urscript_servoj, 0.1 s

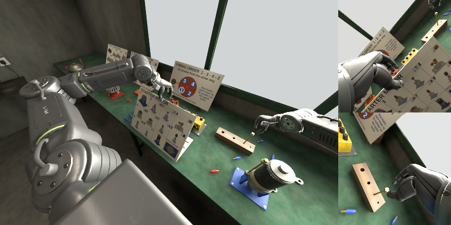R joints 98 20 -120 68 91 -34 27, 668 -69 199, -1 -1 -100, 89 45 -1, 13, tips 12 22 105, 12 57 106, 5 37 62, -8 34 56, -17 32 50. L joints 110 90 -101 122 80 -63 25, 455 357 317, 0 0 -100, -98 17 0, 33, tips 12 -16 105, 20 -62 105, 5 -63 106, -8 -34 55, -18 -33 50. Torso joints 751. Base. Camera 118 54 664, 55 45 -71, 64 -77 0
servoj([1.7101, 0.3478, -2.0904, 1.1943, 1.5833, -0.5938, 0.4798]) # right
rq_move(215) # right
set_thumb([0.012, 0.022, 0.105]) # right
set_index([0.012, 0.057, 0.106]) # right
set_middle([0.005, 0.037, 0.062]) # right
set_ring([-0.008, 0.034, 0.056]) # right
set_little([-0.017, 0.032, 0.050]) # right
servoj([1.9170, 1.5699, -1.7650, 2.1351, 1.3914, -1.1032, 0.4418]) # left
rq_move(149) # left
set_thumb([0.012, -0.016, 0.105]) # left
set_index([0.020, -0.062, 0.105]) # left
set_middle([0.005, -0.063, 0.106]) # left
set_ring([-0.008, -0.034, 0.055]) # left
set_little([-0.018, -0.033, 0.050]) # left
set_torso([0.751])
set_base([0.000, 0.000, 0.0000])

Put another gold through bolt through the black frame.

servoj([1.6841, 0.3385, -2.0754, 1.1560, 1.6025, -0.5777, 0.4205]) # right
set_middle([0.005, 0.037, 0.063]) # right
set_little([-0.018, 0.032, 0.049]) # right
rq_move(148) # left
set_base([0.000, 0.000, 0.0001])
